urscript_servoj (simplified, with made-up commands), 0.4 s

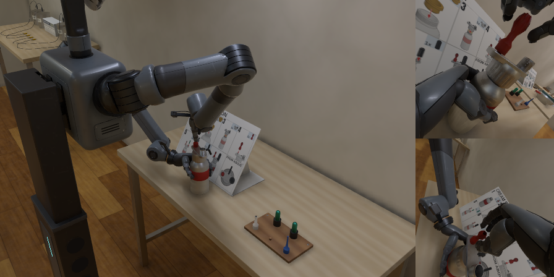R joints 97 55 -130 122 -4 -22 108, 456 -3 249, 5 8 -100, 64 76 9, 32, tips 17 22 123, 26 71 125, 6 71 125, -13 41 66. L joints 48 35 -106 68 -110 -40 -102, 445 -45 94, -10 -95 -29, -99 11 0, 69, tips 16 -3 124, 27 -89 125, 6 -87 125, -17 -91 121. Torso joints 813. Base. Camera -368 -1128 1010, 54 69 -49, 78 -62 -1
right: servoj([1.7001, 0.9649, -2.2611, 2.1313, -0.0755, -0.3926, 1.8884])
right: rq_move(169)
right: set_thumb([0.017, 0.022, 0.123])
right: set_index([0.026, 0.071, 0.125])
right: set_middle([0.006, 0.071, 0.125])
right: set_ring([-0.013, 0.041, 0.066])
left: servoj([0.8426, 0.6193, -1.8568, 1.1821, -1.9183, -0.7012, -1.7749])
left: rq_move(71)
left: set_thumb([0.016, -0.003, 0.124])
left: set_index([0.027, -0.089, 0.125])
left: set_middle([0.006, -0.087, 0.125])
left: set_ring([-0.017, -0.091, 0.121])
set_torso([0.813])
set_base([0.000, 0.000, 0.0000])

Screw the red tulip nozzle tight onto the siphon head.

right: servoj([1.6013, 0.8973, -2.1064, 1.7147, -0.2847, 0.5221, 1.4245])
right: set_index([0.025, 0.071, 0.125])
right: set_middle([0.006, 0.071, 0.124])
left: servoj([0.8449, 0.6217, -1.8578, 1.1845, -1.9180, -0.6990, -1.7722])
left: rq_move(110)
left: set_thumb([0.017, -0.012, 0.125])
left: set_index([0.030, -0.088, 0.125])
left: set_middle([0.005, -0.082, 0.124])
left: set_ring([-0.019, -0.088, 0.121])
set_base([0.000, 0.000, 0.0003])
